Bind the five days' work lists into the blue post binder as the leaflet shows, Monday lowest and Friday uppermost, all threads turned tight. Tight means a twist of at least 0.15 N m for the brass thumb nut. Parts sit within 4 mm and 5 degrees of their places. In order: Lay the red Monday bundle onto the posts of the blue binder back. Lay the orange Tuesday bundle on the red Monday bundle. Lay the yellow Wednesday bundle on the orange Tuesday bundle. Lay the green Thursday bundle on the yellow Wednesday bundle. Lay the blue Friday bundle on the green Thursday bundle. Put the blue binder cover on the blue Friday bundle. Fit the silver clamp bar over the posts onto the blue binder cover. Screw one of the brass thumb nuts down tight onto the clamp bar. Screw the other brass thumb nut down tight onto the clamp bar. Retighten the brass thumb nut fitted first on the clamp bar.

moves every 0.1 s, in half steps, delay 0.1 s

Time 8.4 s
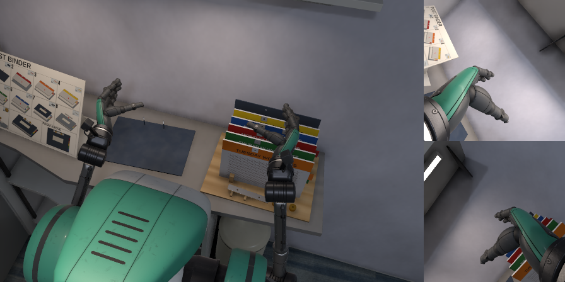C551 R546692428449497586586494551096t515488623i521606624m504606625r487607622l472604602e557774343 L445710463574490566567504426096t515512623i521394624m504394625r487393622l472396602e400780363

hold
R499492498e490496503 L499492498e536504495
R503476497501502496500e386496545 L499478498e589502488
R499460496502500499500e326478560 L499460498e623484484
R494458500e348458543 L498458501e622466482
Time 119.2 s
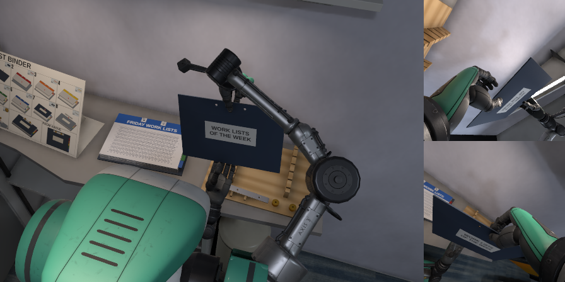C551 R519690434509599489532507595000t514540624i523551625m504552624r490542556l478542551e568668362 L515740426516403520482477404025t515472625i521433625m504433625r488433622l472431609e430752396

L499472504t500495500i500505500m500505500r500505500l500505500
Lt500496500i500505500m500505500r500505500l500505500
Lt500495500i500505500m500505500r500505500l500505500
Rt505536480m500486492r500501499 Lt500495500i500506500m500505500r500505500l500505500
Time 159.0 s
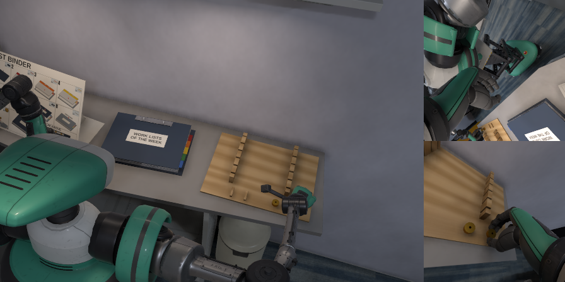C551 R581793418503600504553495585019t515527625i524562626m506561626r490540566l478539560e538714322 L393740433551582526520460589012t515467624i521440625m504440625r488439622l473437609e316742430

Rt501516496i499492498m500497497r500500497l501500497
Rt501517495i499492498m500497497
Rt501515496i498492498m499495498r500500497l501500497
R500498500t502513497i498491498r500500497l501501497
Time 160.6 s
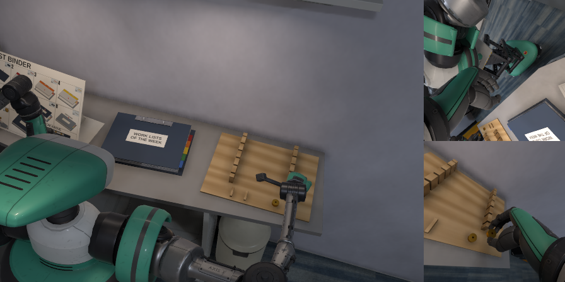C551 R570776426503600505538494592016t515530624i524561627m506560625r490542556l478541551e538714321 L393740433551582526520460589012t515467624i521440625m504440625r488439622l473437609e316742430

R383496581499472503500
R381500581501474502500
R379500582501476502500m500496499
R379500582500476500500
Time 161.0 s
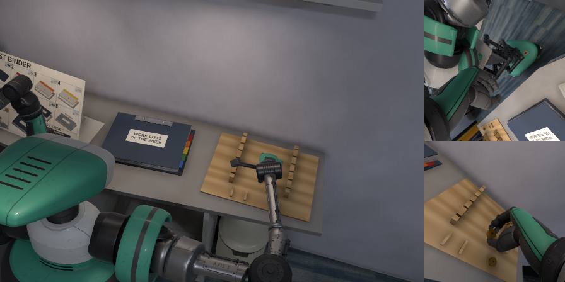C551 R546775441501600505520495598016t515530624i524561627m506560625r490543556l478541551e543723332 L393740433551582526520460589012t515467624i521440625m504440625r488439622l473437609e316742430

R381500582500476500500
R381500581502474499500
R381500582501474502500e498576612
R378500580501474502500
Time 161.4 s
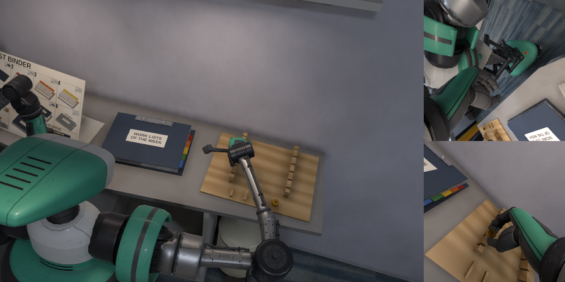C551 R522775457501600505503495600016t515530624i524561627m506560625r490543556l478541551e546740352 L393740433551582526520460589012t515467624i521440625m504440625r488439622l473437609e316742430

R379500582500476500500
R378502580500476500500t502513496
R380500580502474499500
R380500580502474499500t502515496i498489496m500496498
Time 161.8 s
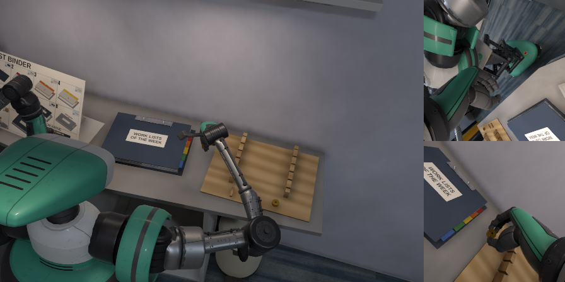C551 R498775474499600504486496599016t515530624i524561627m506560625r490543556l478541551e538751377 L393740433551582526520460589012t515467624i521440625m504440625r488439622l473437609e316742430

R381500582502476499500t502517495i498488495m500495497e438514610
R381500582502476499500t502518494i498487495m500494497
R380500580503474501500i498488496
R382500579503474501500
